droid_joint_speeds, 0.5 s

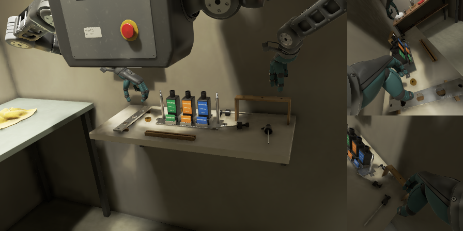R joints 23 101 -55 136 46 -29 43, 376 -341 203, -1 -1 -100, 94 34 -1, 52, tips 15 13 124, 24 80 125, 7 80 126, -10 40 66. L joints 46 74 -77 110 102 -43 -60, 400 269 112, -1 1 -100, -20 98 1, 54, tips 15 -12 125, 24 -81 125, 7 -81 125, -10 -41 66. Torso joints 623. Base. Camera -694 -448 545, 83 41 -38, 40 -91 -10

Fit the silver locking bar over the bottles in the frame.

[0.00, 0.00, 0.00, 0.00, -0.01, 0.00, 0.00, 0.47, 0.000, 0.000, 0.000, 0.000, 0.000, 0.000, 0.000, 0.000, 0.000, 0.000, 0.000, 0.000, 0.00, -0.23, -0.06, -0.47, 0.27, -0.21, -0.66, 0.44, 0.000, 0.000, 0.000, 0.000, 0.000, 0.000, 0.000, 0.000, 0.000, 0.000, 0.000, 0.000, 0.002, 0.000, 0.000, 0.000]
